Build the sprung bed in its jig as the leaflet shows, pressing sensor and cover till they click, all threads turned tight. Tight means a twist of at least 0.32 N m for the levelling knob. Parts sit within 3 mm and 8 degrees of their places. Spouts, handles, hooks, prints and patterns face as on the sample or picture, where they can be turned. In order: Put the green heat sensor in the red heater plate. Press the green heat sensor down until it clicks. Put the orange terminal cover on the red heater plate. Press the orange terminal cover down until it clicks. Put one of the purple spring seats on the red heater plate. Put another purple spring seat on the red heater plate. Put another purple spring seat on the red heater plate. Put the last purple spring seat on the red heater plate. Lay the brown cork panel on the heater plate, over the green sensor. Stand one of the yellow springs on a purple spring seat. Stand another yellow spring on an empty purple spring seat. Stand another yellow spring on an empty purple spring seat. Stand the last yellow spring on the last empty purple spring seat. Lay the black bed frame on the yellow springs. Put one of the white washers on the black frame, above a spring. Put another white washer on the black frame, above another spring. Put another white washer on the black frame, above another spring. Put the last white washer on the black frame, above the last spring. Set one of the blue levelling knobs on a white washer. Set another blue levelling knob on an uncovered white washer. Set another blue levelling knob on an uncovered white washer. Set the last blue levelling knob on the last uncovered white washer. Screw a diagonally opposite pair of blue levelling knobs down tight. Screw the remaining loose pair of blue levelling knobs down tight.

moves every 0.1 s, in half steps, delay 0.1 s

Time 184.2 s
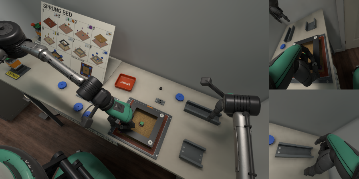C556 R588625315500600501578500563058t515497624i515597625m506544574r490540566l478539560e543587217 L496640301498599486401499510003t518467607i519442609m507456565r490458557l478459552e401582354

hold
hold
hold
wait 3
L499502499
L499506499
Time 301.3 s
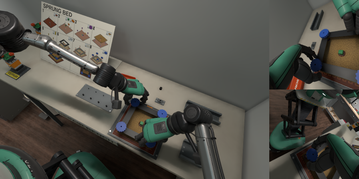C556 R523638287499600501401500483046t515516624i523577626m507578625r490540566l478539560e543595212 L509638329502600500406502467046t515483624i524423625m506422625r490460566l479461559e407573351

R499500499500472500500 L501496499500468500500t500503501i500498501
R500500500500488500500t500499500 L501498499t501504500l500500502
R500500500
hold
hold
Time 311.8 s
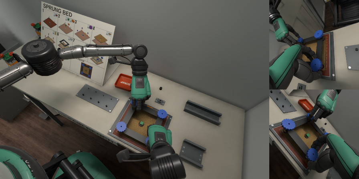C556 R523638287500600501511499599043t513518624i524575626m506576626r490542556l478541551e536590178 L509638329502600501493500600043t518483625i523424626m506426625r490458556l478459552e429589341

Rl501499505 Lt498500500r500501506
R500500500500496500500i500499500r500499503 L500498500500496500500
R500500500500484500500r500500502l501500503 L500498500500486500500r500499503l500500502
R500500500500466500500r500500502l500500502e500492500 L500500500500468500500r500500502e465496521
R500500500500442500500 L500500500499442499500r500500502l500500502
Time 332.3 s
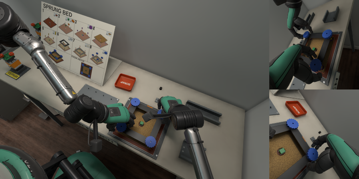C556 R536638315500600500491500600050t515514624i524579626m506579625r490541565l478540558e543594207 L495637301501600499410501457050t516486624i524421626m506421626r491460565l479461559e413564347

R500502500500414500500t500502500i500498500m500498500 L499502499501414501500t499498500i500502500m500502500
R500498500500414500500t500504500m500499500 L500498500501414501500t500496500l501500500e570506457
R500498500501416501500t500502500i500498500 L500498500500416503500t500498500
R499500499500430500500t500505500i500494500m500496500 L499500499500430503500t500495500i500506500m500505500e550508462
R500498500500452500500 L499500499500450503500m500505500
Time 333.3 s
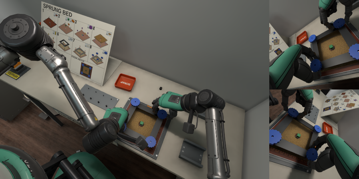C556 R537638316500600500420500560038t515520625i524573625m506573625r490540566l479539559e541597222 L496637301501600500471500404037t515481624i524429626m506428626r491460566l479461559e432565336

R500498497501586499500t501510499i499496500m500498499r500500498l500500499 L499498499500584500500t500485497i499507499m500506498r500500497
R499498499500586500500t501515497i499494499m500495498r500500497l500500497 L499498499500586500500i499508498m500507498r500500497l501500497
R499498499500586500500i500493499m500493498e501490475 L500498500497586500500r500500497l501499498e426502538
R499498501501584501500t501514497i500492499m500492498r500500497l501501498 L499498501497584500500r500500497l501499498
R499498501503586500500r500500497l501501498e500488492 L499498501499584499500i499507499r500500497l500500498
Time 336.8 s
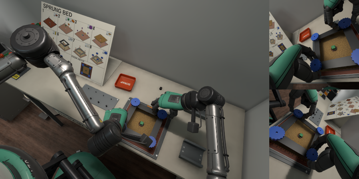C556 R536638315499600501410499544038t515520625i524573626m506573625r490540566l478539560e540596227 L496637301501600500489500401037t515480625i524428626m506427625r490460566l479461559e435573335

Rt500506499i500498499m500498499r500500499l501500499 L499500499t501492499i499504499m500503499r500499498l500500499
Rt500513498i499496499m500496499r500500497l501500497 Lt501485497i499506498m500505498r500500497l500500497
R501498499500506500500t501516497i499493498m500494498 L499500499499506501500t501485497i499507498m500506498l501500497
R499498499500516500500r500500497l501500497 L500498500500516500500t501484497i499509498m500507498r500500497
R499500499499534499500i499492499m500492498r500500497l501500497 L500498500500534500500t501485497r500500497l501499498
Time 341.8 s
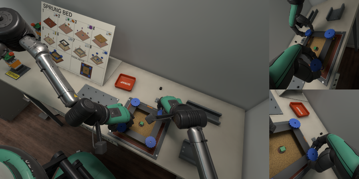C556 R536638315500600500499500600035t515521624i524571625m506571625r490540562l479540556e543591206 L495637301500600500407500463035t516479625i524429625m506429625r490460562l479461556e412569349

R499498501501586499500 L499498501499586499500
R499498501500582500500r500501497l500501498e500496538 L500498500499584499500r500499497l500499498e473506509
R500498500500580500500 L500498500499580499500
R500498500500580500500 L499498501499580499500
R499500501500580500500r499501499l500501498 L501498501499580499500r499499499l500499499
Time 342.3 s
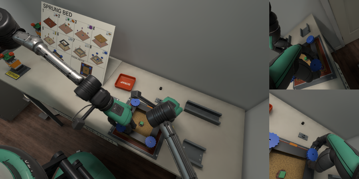C556 R536638315500600501568500573035t515521624i524571626m506571625r491541558l479541553e543591213 L495637301500600500408500538035t515479625i524430625m506429625r491459558l479460553e402571352

R499500501497572500500t501507499i500496499m500497499r500501500l500500499 L501498501499572499500t500493499i500504499m500504499r500499500
R500498500497558500500t501500500i500501500m500499500r500500501l500500501e491498555 L500498500499558499500t499500500i499500500m500500501r500500501l500500501
R499498499497532500500t500499500m500501500 L500498500499532499500t500501500i500499500m500499500r500501501l500501501
R499500499497500500500t501499500i500502500m500502500r500499500 L500498500500500500500t500501500i500499500m500498500
R499500499499466501500t501499500i500502500m500502500 L500498500501464501500t500502500i500498500m500498500e486474502
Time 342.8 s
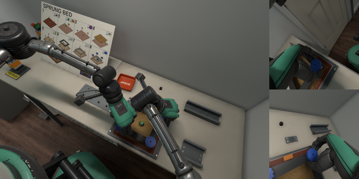C556 R537638315500600501596500527038t514519624i524572626m506572625r490541558l478541552e541591227 L495637301501600500441501581038t515481625i523428626m506428626r490459558l478459553e406582352

R499500499500436500500t501497500i500503500m500503500 L500500500501436501500t499502500i500497500m500497500
R499498499500422500500t500494500i500507500m500505500r500500502l500500502 L499500499500422500500t499506500i500492500m500494500r500500502l500500502
R500500497500420500500t500496500m500505500r500498503l500500503 L499498499500420500500t500504500l501501504
R500500500500420500500r500500506l501498504e504492442 L499498499500420500500i500496500r500499504e500474494
R500498500501418501500r500500504l500499503 L499500499500418500500r500500504l500500503
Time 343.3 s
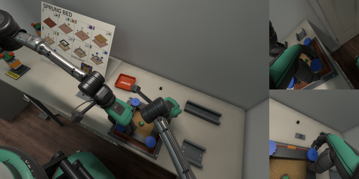C556 R536638315500600500569500572049t515514624i524579626m506578625r491540559l478541554e543591214 L495637301500600500408500540049t515485625i524421626m507421626r490460560l478460555e402571352

R500498500501416501500r500500503 L500500500499416499500i500501500r500500504l500500502
R501500499501414501500i499500500r500500502l500500502 L503500500501414499500l500500502
R503498500501414501500r500500503l501499502 L501498499500414500500r500500502e559490478
R503500500501414501500 L501498499500414500500r500500502
R500498500501414501500 L500498500501414501500l501500501
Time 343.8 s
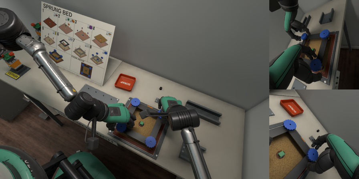C556 R536638315500600500500500600051t515514624i524580626m506579625r491540565l478540559e543591206 L495637301501600499406500466051t515486625i524420626m507420626r490460565l478461559e410570349

R499500501500414500500 L500502500501414501500e578500461
R501498501500416500500t500501500 L500500500501414501500t500499500i500501500m500501500
R500500500500416500500t501506500i500497500m500498500r499501499 L500500500501414501500t500494499i500503499m500503499r500500499l500500499
R500498500501420501500t500504500i500496500m500496500r499501500e490502566 L499500499500420503500t500496500i500504500m500505500r499500500l500501500e560512458
R497500500500436500500t500505500i500495500m500495500 L497500497500438503500t500495500i500505500m500505500
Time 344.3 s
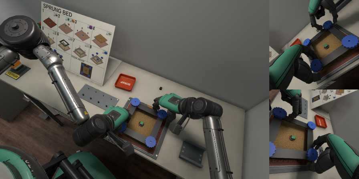C556 R537638315500600500430500572049t515515624i523579626m506579625r490540566l479539559e542595218 L496637301502600500458500409048t515484625i524422625m506421626r490460566l479461559e429571340

R499498501501458499500t500504500i500495500m500495500 L499500499501458501500t500496500i500505500m500505500l500500501
R500500500500480500500i500494500m500495500 Lt500496500i500505500m500506500
Rt500499500i500494500m500495500 Lt500501500i500505500m500505500
Rt499500500i500499500m499500500 L499500499500500500500t500498500i500501500m500501500
Rt500506499i500497499m500498499r500500499 L499500499t501492498i499503499m500503498r501500498l500500498
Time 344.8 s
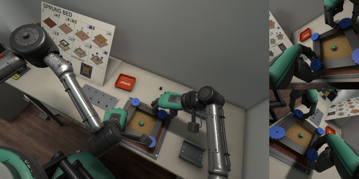C556 R536638315499600500410499544038t516519624i523572626m506572625r490540566l479539559e541595227 L495637301501600500489500401037t515480625i524428626m507428626r490460566l479461560e435572335

Rt500513498i500495499m500496499r500500497l500500497 Lt501486497i499505499m500505498r501500497l501500497
Rt501515497i499493498m500494498l501500497 Lt501485497i499507499m499506498
Rr500500497 Li499508498m499507498r500500497l501499497
R499498499500510500500t501514497i499491498m500492498r500500497l501501498 L500498500500510500500m500508498r500500497
R499498499500524500500l500500498 L500498500500522500500l500500498
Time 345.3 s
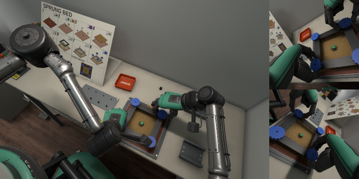C556 R537638315499600500410499544035t515522624i524572625m506572625r490540563l479539557e541595227 L495638301501600500489500401035t515478624i524428625m506428625r491460563l479461557e435572335

R500498500500548500500r500500497l500500498 L500498500500546500500m500507498r500500497l500500498
R500498500500570500500l500500498 L500498500500570500500
R499498499501582499500r500501497l500501498e510486431 L499498499500582500500r499500497l500499498e439484540
R499500499501584499500 L499498499499584499500
R499500499500584500500 L499498499497584500500e428496540
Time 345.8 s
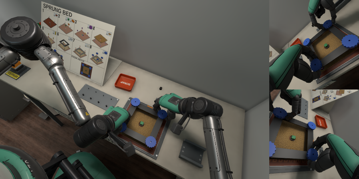C556 R537638315500600500441500581035t515522624i524571625m506571625r490540559l479540553e543594215 L495637301500600500445500417035t516478624i524428625m506429625r490460559l479460553e426570341

R500498500500586500500t502514497r500501498l500501498 L499500499499584501500t500486497r500499499l500499498
R500500500500586500500 L500498500500586500500e428502531
R499500499500586500500 L500498500499586499500
R499500499500586500500r500501499 L497500500499584499500r500499499
R499500501500586500500 L499500501499584499500
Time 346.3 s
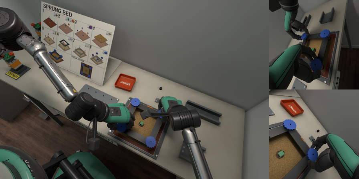C556 R536638315500600500514500599035t515521624i524571625m506571625r490542557l478541551e543590206 L495637301500600500402500480035t516478624i524428625m506429625r490459557l478459551e408570350

R500500500500582500500 L500498500497582500500
R500498500500580500500e500496550 L500498500497580500500t499486497r500498499
R500500500500580500500 L500500500497578500500
R499500501500580500500 L500498500500580500500
R499500501499572501500t501507499i499496499m500497499 L500498500500574500500t500493499i500504500m500504499r500501500
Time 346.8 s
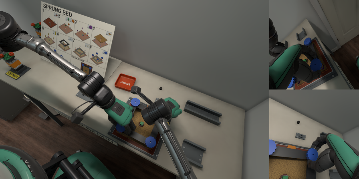C556 R536638315500600501578500563035t515521624i524571625m506571625r490542556l478541551e543590216 L495637301500600500414500551035t515478624i524428625m506429625r490457556l478458551e402575353

R500500500497558500500t501500500i500501500m500500501 L500498500499558499500t501500500i500501500m500501500
R499500499497532500500t500499500m500501500 L500498500499530499500t500501500i500499500m500499500e516512496
R499500499499500501500t500499500i500502500m500502500e500494503 L499500499500498500500t500501500i500498500m500498500
R499500499500466500500t500499500i500502500m500502500e507490472 L497500500501466501500t499501500i500498500m500497500
R499498499500436500500t501498500i500503500m500503500 L500498500501438501500t500502500i500497500m500497500
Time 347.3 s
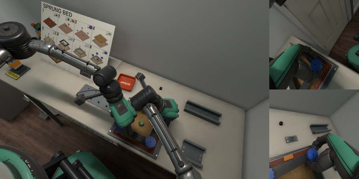C556 R536638315500600500596500529038t515519624i524573625m506573625r490542556l478541551e541591226 L495637301500600499439501579038t516480624i524426625m506427625r490458556l478458551e406581353

R499498499500422500500t500495500i500506500m500507500r500500503l500500502 L500498500501422499500t500506500i500495500m500494500r500501502l500501503
R500498500500420500500m500505500r500499504l500499503 L499498499501420499500t500505500i500496500r500502506
R500500500500420500500r500497504l501498506 L497500497500420500500r500501505l501502506e502482496
R501500499501418501500t500499500r500499505 L500500497500418500500l500501504
R501500499501416501500l500500503e500494459 L503500500499416499500r500500502l500500502
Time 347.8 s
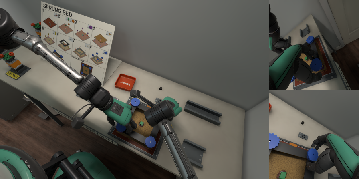C556 R536638315500600500558500581049t515514624i524579625m506579625r490541560l478540554e543590212 L495637301500600500404500526049t515485624i524421625m506421626r490460561l478460554e402571352

R500498500501414501500r500500504l500500502 L503498500500414500500r500500502l500500502
R500498500501414501500r500500502l500500502 L500498500500414500500l501501503
R503498500501414501500r500500502 L500498500503414500500r500500502e569490472
R501498501501416501500 L500500500501414501500r500500502
R501498501501416501500 L501500499501414501500r500500502
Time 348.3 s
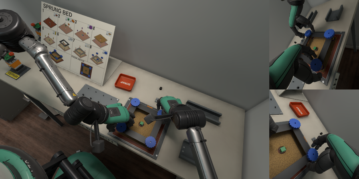C556 R536638315500600500484500599050t515514624i524579625m506579625r490540565l478539559e543590207 L495637301501600499413500452050t515486624i524421625m506420626r490459564l479461559e414570348

R500502500500414500500t500502500i499499500m500499500 L500502500501414501500t500499500i500501500m500501500e575504458
R500500500500414500500t500506500i499497500m500497500 L500500500501414501500t500494499i500503500m500503499l500499499
R500500500500420500500t500504500i500496500m500496500 L499498499501420501500t500496500i500504500m500504500l500499500
R499498501501438501500t500505500i500495500m500495500 L499500499500438503500t500496500i500505500m500505500e544510468
R497498500500462500500t500504500i500495500m500495500 L499500499499462501500t500497500i500505500m500504500e523490478
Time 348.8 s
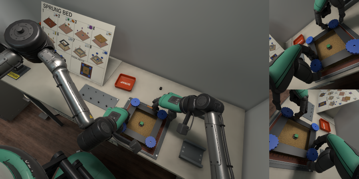C556 R537638315500600500421500561043t515518624i523576625m506576625r490541566l478539559e542594221 L495637301501600500471500404044t515482624i524423625m506423625r490459566l479461559e431572338

R499498499500496500500t500504500i500495500m500495500e500494503 L499500499500496500500t500501500i500505500m500505500e503474489
R500498500499528499500t500499500i500495500m500495500 L497498500500528500500i500505500m500505500e483476508
R500498500500558497500t500501500i500499500m500499500 L499498501500558500500i500505500m501505500
R500500500501578499500t501507499i499498500m500497499 L497500500500576500500i500501500m501500500
R501498499500586500500t501514498i499496499m500495498r500500497l501500497 L500498497500584500500t500494499i499503499m500501499
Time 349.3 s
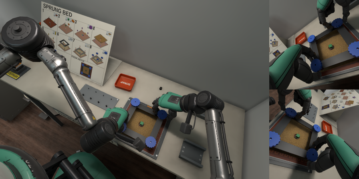C556 R536638315500600500424500565038t515518625i524571626m506571626r490541566l478539559e542594220 L495638301501600500466500406038t515482624i524429626m506430625r490459566l479460559e430568338

R500500497500586500500t501516497i499494499m500493498e502482441 L500500497500586500500t500489498i499505498m500504498r500500497l500500498
R499500499501584499500r500500497 L500500497500586500500t501485498i499508498m500507498
R500498500503584500500t501515497i499492498m499491497r500500497l501500498 L499498499500584500500t501487498r500500497l501500497
R500500500501586501500l500500498 L499500499497584500500i499509498r500500497
R500500500500586500500r500500497l500500498e501486504 L499500499497586500500l501499498
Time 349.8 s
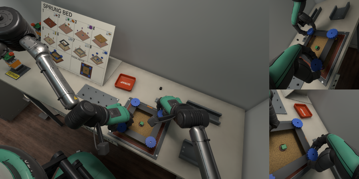C556 R536638315500600500491500600035t515521624i523571625m506571626r490540562l479539556e543590206 L495637301500600500410500457035t515479624i524429625m506430625r490459563l479460557e413568348

R500498500500586500500r500500497l500500498 L499500499500586500500m500507498r500500497l500500498
R500498500500586500500 L499500499500584500500l500500498
R500498500500582500500m500492498r500501498l500501498 L499500499497580500500r500500497l500500498
R500498500500580500500 L497500500497578500500
R500498500500580500500e495498562 L497500500499580501500r499499498l500499498
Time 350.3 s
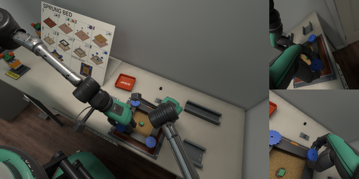C556 R536638315500600500563500578035t515521624i523570625m506571625r491541558l479540553e543589212 L496637301501600500405500532035t515479624i523429625m507430625r491460559l479460554e402572352

R499500499500578500500t501512498i500495499m500494498 L497500500499578501500t501491499i500507499m500505499
R499500499499564499500t500504500i500498500m500498500 L496498498499566501500t500497500i500502500m500502500r500500501l501500500
R499500499499546499500t500499500i500501500m500501500 L496498498499546501500t500501500i500499500m500499500l500501501
R499498499500514500500t500499500m500501500 L497500497499514501500i500499500m500499500
R497500500500482500500t500499500i500502500m500502500 L497500497499484501500t500502500i500499500m500499500e493484501
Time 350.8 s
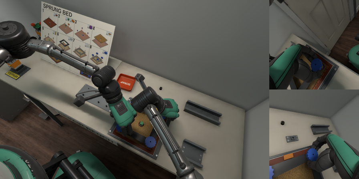C556 R537638315500600500596500528037t515520625i524571625m506572626r491541557l479540552e541589226 L496637301501600500440500580037t515479624i524427626m506429626r490459558l479460553e406582353

R499500499500450500500t500498500i500502500m500502500e509492456 L499500499501450501500t500502500i500498500m500498500
R499498499500428500500t500495500i500506500m500506500r500499502l500499501 L499500499501428501500t500505500i500495500m500493500r500500501l501500501
R499498499500420500500i500506500m500506500r500499504l501498503 L499498499500420500500i500495500m500492499r500501503l501501504
R499500499500420500500l500499505 L497498497500420500500m500495500r500502503e490472498
R500498500501418501500 L499498499500420500500m500499500r500501503l500500503
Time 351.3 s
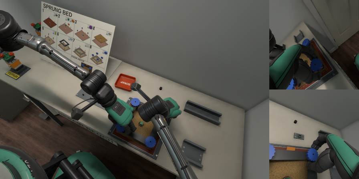C556 R536638315500600500575500566047t515515625i524577625m506578626r491540559l479539553e543589216 L495637301500600500411500546047t515484624i524422626m507422625r491460560l479461555e402571352

R500498500501416501500r500500502l500500502 L501500501500416500500r500500502l500500503
R503498500501414501500l500500502e500496467 L503498500501414499500r500500502l500500502
R501500499501414501500r499500502 L501498499501414499500r500500502l500500502
R503498500503414500500r499500502l500500502 L501500499500414500500
R501498501501414501500r500500502 L500500500500414500500r500499501
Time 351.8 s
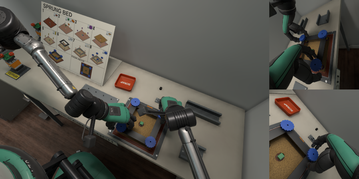C556 R536638315500600499508501600050t515514625i524579625m506580626r490540563l478539558e543589206 L495637301501600500404501473050t515485624i524421626m507421625r491461564l479461559e409569350

R501498501501414501500r500500502 L500500500501414501500r500499501e576494462
R499498501501414501500t500502500i500498500m500498500r500500502 L500500500501414501500t500498500i500502500m500502500
R500498500501416501500t500504499m500498499 L500498500501414501500t501496500
R499502499500416500500t500501500i500499500 L499502499500414503500t500499500e567514457
R500500500501428499500t500505500i500495500m500495500 L500500500500428503500t500496500i500506500m500505500
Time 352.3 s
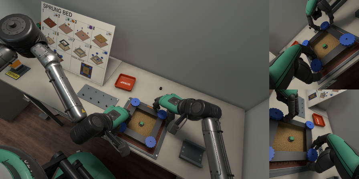C556 R536638315499600500436500577047t515516625i524578625m506578626r490540566l478539559e543592216 L495637301501600500450500413047t515484624i524422626m506422625r491460565l479461560e427570341

R499500501500446500500i500495500 L500500500501448501500t500496500m500505500
R500498500500470500500t500505500i500495500m500495500 L499500499501470501500i500506500m500505500
Rt500504500i500495500m500495500 Lt500501500i500506500m500505500
Rt500499500i500499500m500495500 Li500501500m500505500
Rt500503499i500499499m500499499 Lt501496500i499503499m500502499
